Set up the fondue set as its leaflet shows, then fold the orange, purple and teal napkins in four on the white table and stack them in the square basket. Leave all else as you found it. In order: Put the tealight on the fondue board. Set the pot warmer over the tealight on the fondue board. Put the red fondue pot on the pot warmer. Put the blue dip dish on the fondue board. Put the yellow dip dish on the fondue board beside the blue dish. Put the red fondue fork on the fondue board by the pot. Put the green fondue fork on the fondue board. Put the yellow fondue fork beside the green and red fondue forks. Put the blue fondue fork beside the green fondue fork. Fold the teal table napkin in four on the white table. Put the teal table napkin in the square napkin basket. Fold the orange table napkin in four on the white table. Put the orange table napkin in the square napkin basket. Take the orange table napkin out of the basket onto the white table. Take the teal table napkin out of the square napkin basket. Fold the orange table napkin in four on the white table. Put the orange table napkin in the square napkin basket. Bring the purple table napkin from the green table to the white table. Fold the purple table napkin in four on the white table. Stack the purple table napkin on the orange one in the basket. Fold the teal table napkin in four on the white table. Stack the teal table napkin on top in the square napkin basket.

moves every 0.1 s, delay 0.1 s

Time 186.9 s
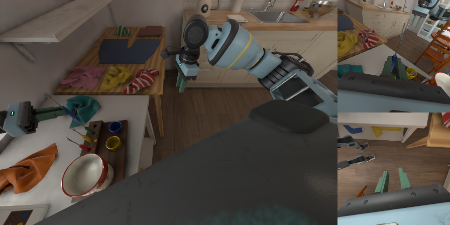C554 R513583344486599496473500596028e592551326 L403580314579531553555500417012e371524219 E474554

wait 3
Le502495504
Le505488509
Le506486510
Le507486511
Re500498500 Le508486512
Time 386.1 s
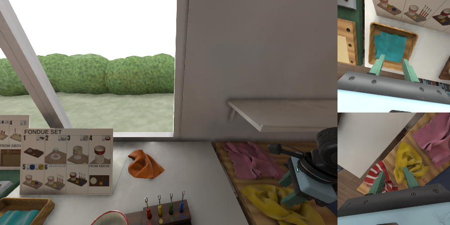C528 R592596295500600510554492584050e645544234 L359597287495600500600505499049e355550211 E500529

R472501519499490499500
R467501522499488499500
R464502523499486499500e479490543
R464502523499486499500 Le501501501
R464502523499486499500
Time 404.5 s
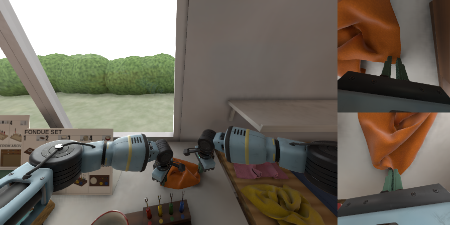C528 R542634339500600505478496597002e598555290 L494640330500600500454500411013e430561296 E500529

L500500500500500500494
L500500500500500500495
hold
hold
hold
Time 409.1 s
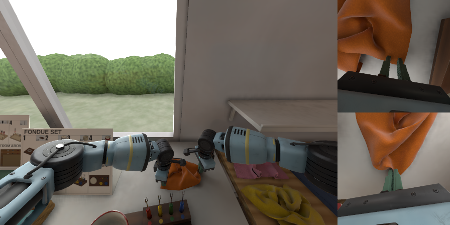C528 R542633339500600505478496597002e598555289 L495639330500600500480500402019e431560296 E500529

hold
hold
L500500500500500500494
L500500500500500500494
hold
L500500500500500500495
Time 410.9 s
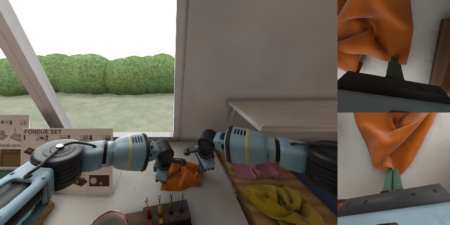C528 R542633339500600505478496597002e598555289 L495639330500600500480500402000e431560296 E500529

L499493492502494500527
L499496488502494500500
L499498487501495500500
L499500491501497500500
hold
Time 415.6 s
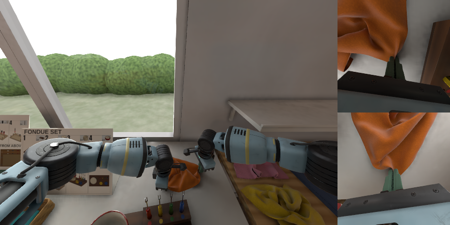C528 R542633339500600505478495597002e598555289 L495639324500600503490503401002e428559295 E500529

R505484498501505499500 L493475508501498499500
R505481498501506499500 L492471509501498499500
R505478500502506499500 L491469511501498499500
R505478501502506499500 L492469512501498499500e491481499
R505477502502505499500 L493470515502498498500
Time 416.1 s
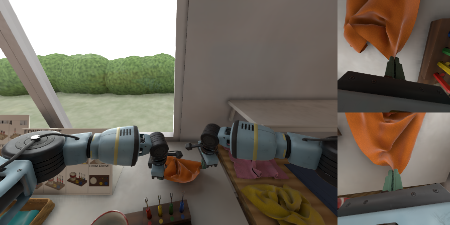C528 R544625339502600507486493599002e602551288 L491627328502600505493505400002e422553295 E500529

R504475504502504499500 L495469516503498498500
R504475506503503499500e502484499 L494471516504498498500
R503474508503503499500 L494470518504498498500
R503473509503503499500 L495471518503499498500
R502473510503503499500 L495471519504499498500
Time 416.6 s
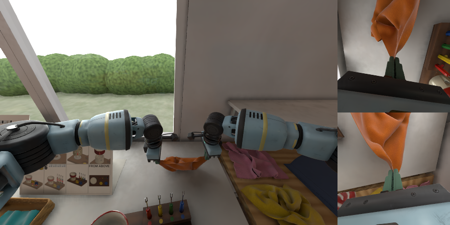C528 R547610342505599512493488599002e604543287 L488608338506599511497512401002e418544295 E500529

R502472512504503499500 L495472519504498498500e497485498
R502472513504503499500 L495471519504498498500e498484498
R502472513504503499500 L495471518504499498500
R502471513504503499500 L495471519504499498500
R501471513504502499500 L496471519504499499500
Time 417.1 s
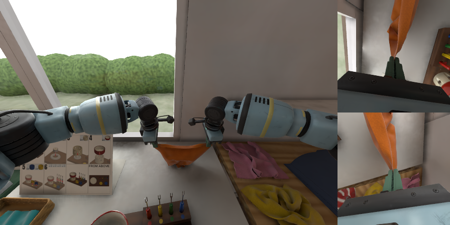C528 R548595348507598519498481598002e602536287 L485593348510598518500519402002e417537294 E500529

R501471514504500500500e495486500 L498471519505499500500
R502471516505500500500e494484500 L499470519505500500500
R501471518505500500500 L499470519505500500500
R500471519505500500500 L500471519505499500500
R500471520505500500500 L501471519505499500500
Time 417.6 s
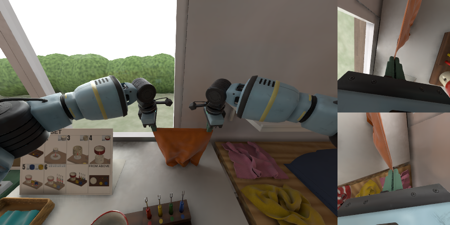C528 R548579357508596527499473596002e599529287 L484577358510596527501527404002e420531293 E500529

R500470520505500500500 L501472519505500500500e512486499
R499473519504500499500 L502473518505500500500
R499478515504500499500 L501479514504500500500
R499486510503500500500 L501487509
R500493505 L501494505
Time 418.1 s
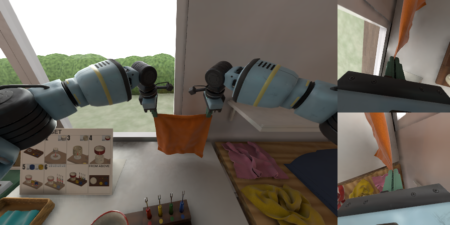C528 R548566366508594534499466594002e593524289 L484564367510594534501534406002e426525293 E500529

L501498501501500500500
L500500500
hold
hold
hold
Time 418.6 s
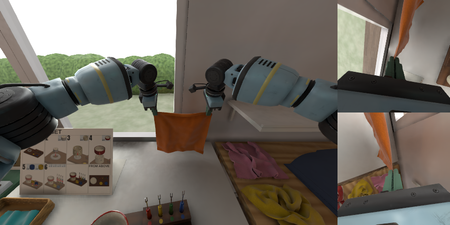C528 R548564367508594534499466594002e592524289 L484562367510593534501534406002e427524293 E500529

hold
hold
hold
hold
hold
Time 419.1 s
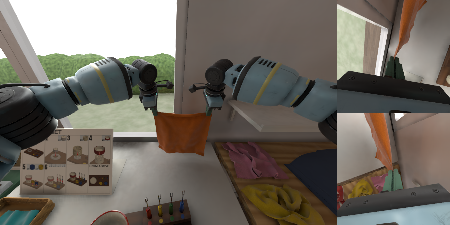C528 R548564367508594534499466594002e592524289 L485562367510593534501534406002e427524293 E500529

hold
hold
hold
hold
hold
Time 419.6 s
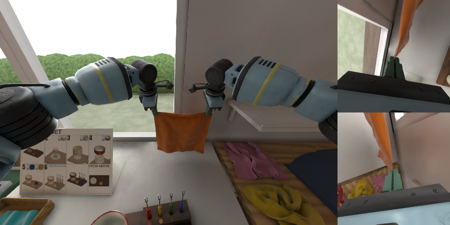C528 R548564367508594534499466594002e592524289 L485562367510593534501534406002e427524293 E500529

hold
hold
hold
hold
hold
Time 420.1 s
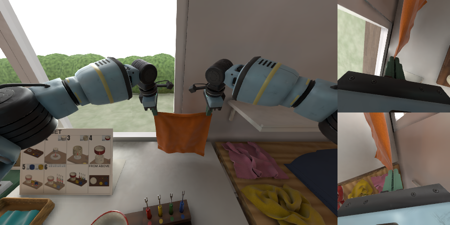C528 R548564367508594534499466594002e592524289 L485562367510593534501534406002e427524293 E500529

hold
hold
hold
hold
hold
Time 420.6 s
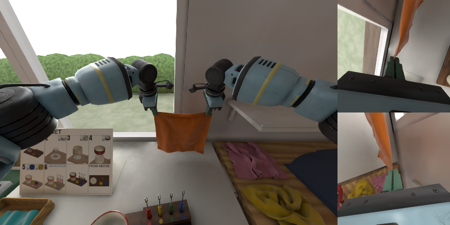C528 R548564367508594534499466594002e592524289 L485562367510593534501534406002e427524293 E500529

hold
R500506503 L500505502
R500512505 L500512504
R500519504 L500519504
R500520500e503505501 L500521500
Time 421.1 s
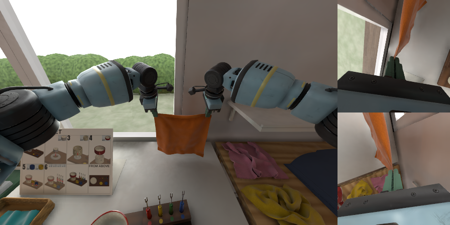C528 R548568368508594534499466594002e592525290 L485566368510593534501534406002e427526294 E500529

R500519492499500500500 L500518492499500500500
R500514484 L500514483498500500500
R500511479499500500500 L499510479e484499497
R501509477498500500500 L499510477498500500500e484498496
R500508477 L500508477
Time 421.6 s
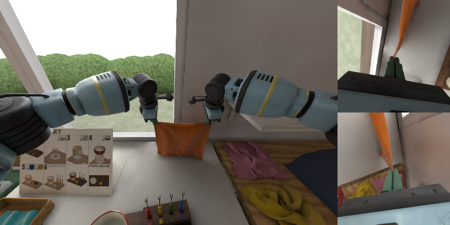C528 R548576361508594533499467594002e597528288 L484574361510594533501533406002e422529293 E500529

R499509478498500500500 L500508477498500500500
R500511477497500500500 L500510477497500500500
R500507478497500500500 L499507478497500500500
R500507477497500500500 L500507477
R500507477497500500500 L500508476498500500500
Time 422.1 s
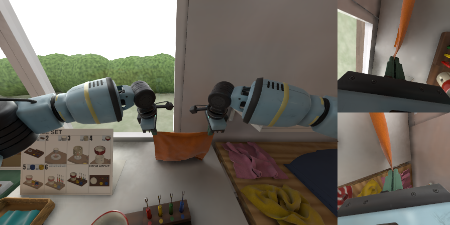C528 R548581349508595529499471596002e603529285 L484579349510595529501529404002e415530292 E500529

R500507477 L500508477497500500500e491500497
R500508477498500500500 L499508478497500500500e492498497
R500510478497501500500 L500509478497500500500
R500511478497501500500 L500511477497500500500
R500512479497500500500e508501495 L500512479497501500500
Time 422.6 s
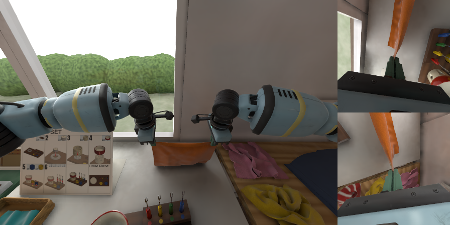C528 R548585337508596525499475597002e609530282 L485583337510596525501525403002e410530290 E500529

R500514480497500500500 L500514480497501500500
R500516481497500500500 L500515481497500500500
R500517482497500500500 L499516482497500500500
R500517483496500500500 L500517483497500500500
R500518484 L500518484497500500500
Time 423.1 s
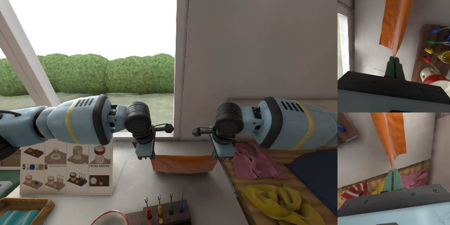C528 R548594326508598520499480598002e612533281 L484591326510598520501520402002e407533290 E500529

R500519485497500500500 L500519485497500500500
R500519487497500500500 L500518486497500500500e498506500
R500515491 L500514489
R500510494498500501500 L500510494499500500500
R500505496 L500506497499500500500
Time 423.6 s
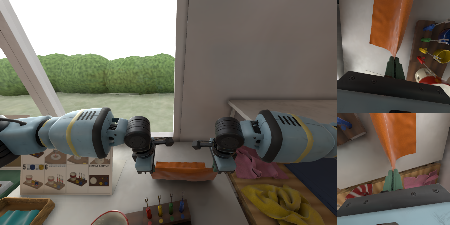C528 R548602320508598516499484599002e614537280 L485600320510598516501516401002e406537290 E500529

hold
hold
hold
hold
hold
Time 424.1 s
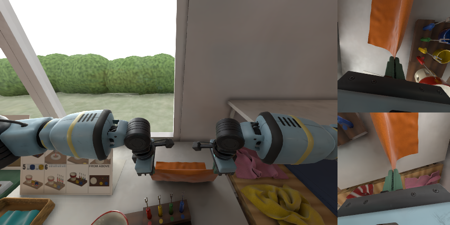C528 R548603319507599514499486599002e614538280 L485601319510598515501515401002e406538290 E500529

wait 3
R499505504 L499504504499500500500
R499510509499501500500 L499510509498500500500
R498515513497501500500 L499515513497501500500
R498516515497501500500e491505507 L498517515497501500500
R499517515497501500500 L498518517497500501500
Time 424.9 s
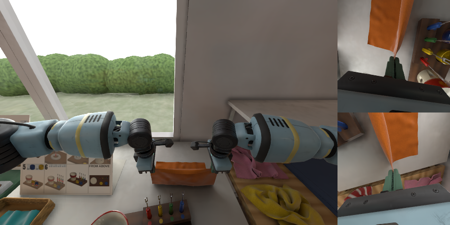C528 R547608323508599512500488599002e612540282 L484606323510599512500512401002e407541291 E500529

R499518515496500500500 L498518517497500501500
R498518516496500501500 L499517517497501500500
R498517517497501501500 L499517517496501500500
R498516517497501500500 L498517518496500500500
R498516516497501500500 L498517518497500500500
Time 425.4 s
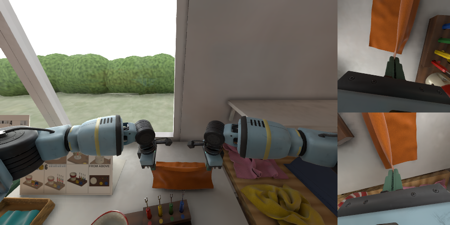C528 R546617332507600505501495600002e606545286 L483615333509599504499505400002e411547293 E500529

R497516516497501500500 L498517518497501500500
R498517516497500501500 L498516517497501501500e515508504
R498517517496500501500 L499517517497501501500e517508504
R499517516496501500500 L499517517497501500500
R499517516497501500500 L499518517497500500500
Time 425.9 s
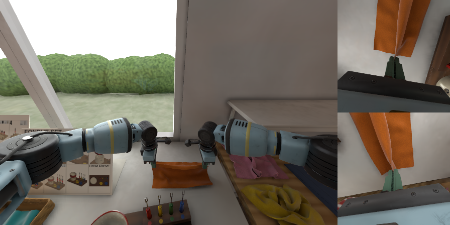C528 R545626339506600498502501600002e598551290 L482623341508600499497499400002e419553295 E500529

R499518516498501500500 L499517518497500500500
R499519514498500500500 L500519515497500501500
R500520511497500500500e482511504 L500520512497501501500
R500517507e486508503 L500517507
R500511503 L500511503500500500500
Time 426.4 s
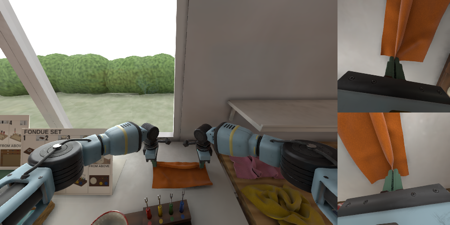C528 R545637347506599492503508600002e587558293 L482634350508599492496492400002e430561295 E500529

R500505501 L500505501
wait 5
L500500500
hold
hold
R500499500500500500512 L500499501500500500512
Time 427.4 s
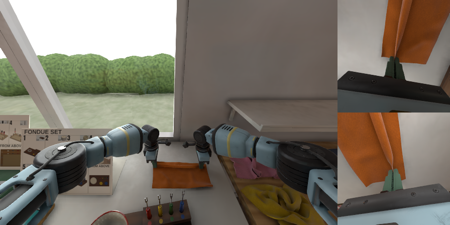C528 R545639348506600492503508600002e585560293 L482637350508599492497492400002e432562295 E500529

R500498501500500500536 L500498502500500500536
R500495503 L500495503
R500492505500500500528 L500492504500500500526
R500487504 L500488504
R500483503 L500484503
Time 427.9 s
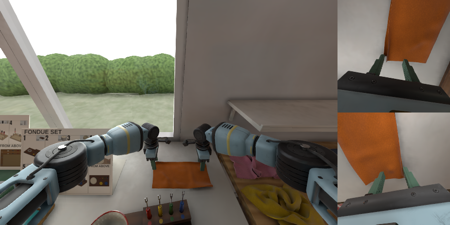C528 R545637349506600492503507600050e585559294 L482635352508599492497493400050e433562296 E500529

R500480501 L500480501
R500479500 L500478500
R500479499 L500479499e495485501
R500479499 L500479499
R501484498 L500484498
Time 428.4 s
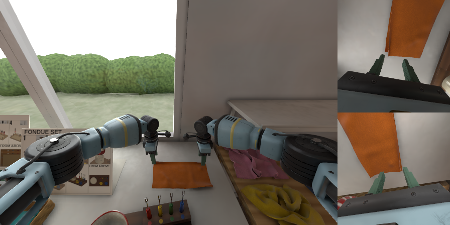C528 R545625350506600493503507600050e587554294 L482623352508599492496493400050e431556296 E500529

R500489498 L500490498
L500495499
hold
R500500500
hold
hold
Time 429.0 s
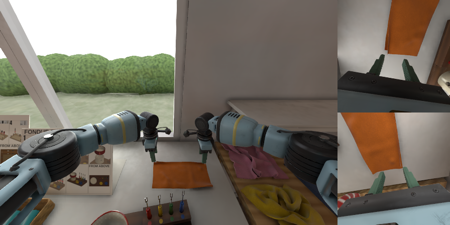C528 R545621349506600492503507600050e588551294 L482619352508599492497492400050e430553296 E500529

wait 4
R500500499500505501500 L500495497500498500500
R500501498501510501500e504496499 L499490494501495500500
R500501497502514500500 L497485491502493501500
R500500496503516500500 L496483488502492501500
R501501496503517501500 L494481487502491501500
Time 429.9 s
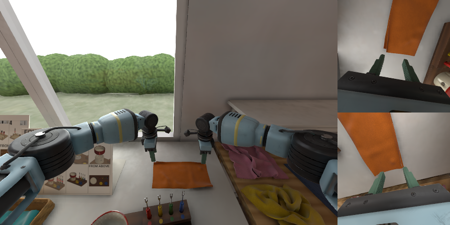C528 R545621348505600493516506599050e589550293 L481615349508600494503494400050e426550296 E500529

R501501496503518501503 L492481487502491501500
R501502496503518500500 L491482486502491501500
R500502496503518500500 L490482486502491501500e480485494
R500502497503518500500 L488483486502491501500e480484493
R501502497504518501500 L486483486502491500500
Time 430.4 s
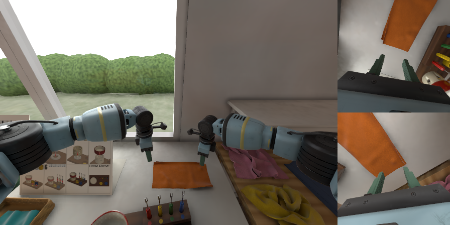C528 R545622346503600498547501588053e594550292 L477605342507600500519499402050e414543294 E500529

R501503496503517501500 L485484486502491500500
R501503496503517500500 L485484487502491501500
R501503497502517500500 L484484487501490501500
R501503496501518501500e503498499 L482484486501488501500
R501504496500518501500 L480485485501487500500
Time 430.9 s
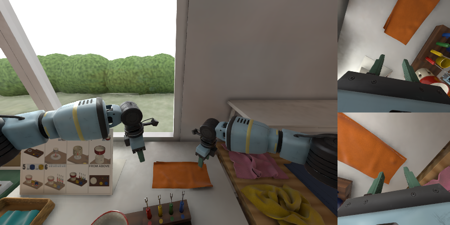C528 R546624344502600502573497568053e598551290 L469597335505600505536503407050e403537289 E500529

R501505496500517501500 L478485485501487500500
R501507496499518502500 L475485484501486500500
R501507496499518502500 L473485483501486500500e475489481
R501509496499517501500 L471486483501487500500
R501510495500517501500 L469486482500487500500
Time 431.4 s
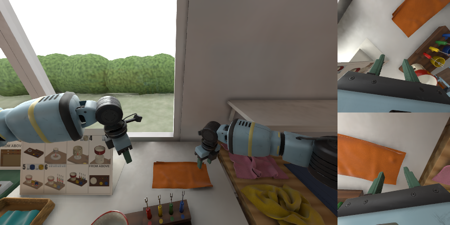C528 R546626342500600501592499540053e600552289 L457588326504600509559505419050e390532280 E500529

R501509496500517501500 L468487482500487500500
R501509497499517501500e501502499 L468488482501487500500
R501510497499516501500 L468489483501488501500
R500509497500514501500 L469490484500489501500
R501508497500511501500 L475492487500491500500
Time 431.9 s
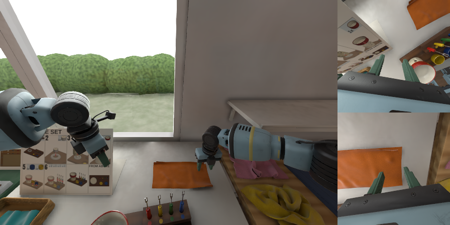C528 R547631340499600500599501512053e600554289 L442582317502599512575506434050e376530266 E500529

R501505498500508501500 L483494492500494500500
L492497496500497500500
hold
hold
hold
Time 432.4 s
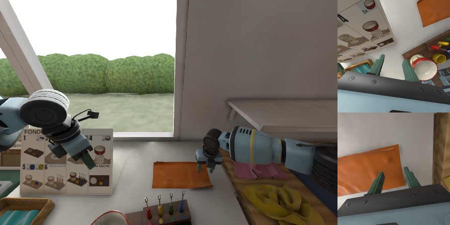C528 R547634339497600500600503497053e601556288 L432579312500599512582506444050e370531260 E500529

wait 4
R499505500
R499511500
R500514499
R500513499
R500513500
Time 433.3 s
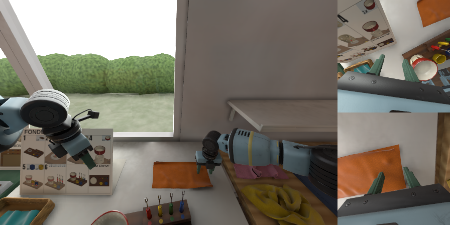C528 R547638339498600500600502497053e601558288 L432579312500599512582507444050e370531260 E500529

R500512500
R500508500
hold
hold
hold
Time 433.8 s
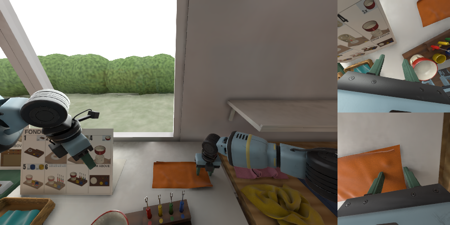C528 R547641340497600500600503497053e600560288 L432579312500599512582507444050e371531260 E500529

R500505499500500499496
hold
hold
hold
L500500501
hold
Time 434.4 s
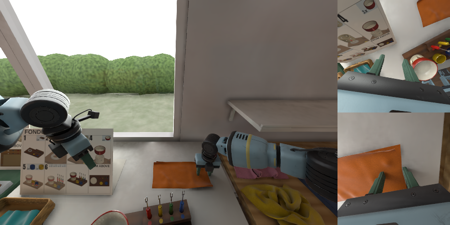C528 R546641339497600501600503497049e600560288 L432579312500599512582507444050e371531260 E500529

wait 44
R501505499499500499494
hold
hold
hold
R502506499500500499495
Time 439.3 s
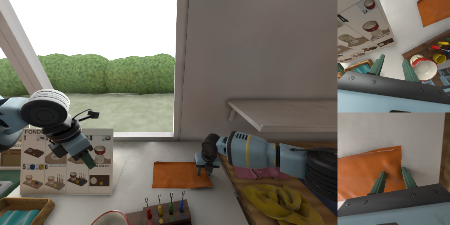C528 R546641339497600500600503497043e600560288 L432579312500599512582507444050e371531260 E500529

hold
hold
hold
R502505499499501499495
hold
hold
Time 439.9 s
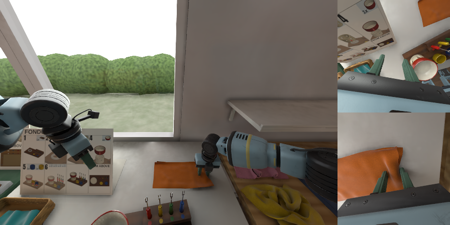C528 R546641339497600500600503497034e600560288 L432579312500599512582507444050e371531260 E500529

hold
R502506499500500499494
hold
hold
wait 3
R503506499499500498495
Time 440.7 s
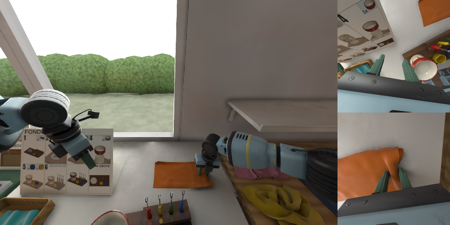C528 R546641340496600501600504497029e600560288 L432579312500599512582507444050e371531260 E500529

hold
hold
hold
R503506499500500499494
hold
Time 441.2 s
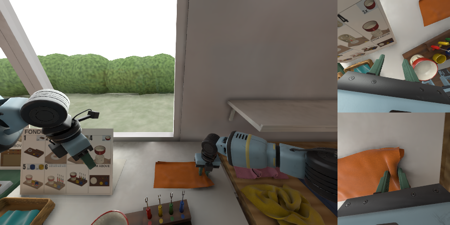C528 R546641340497600500600503497019e600560288 L432579312500599512582507444050e371531260 E500529

hold
hold
R502506499499500499494
hold
hold
hold
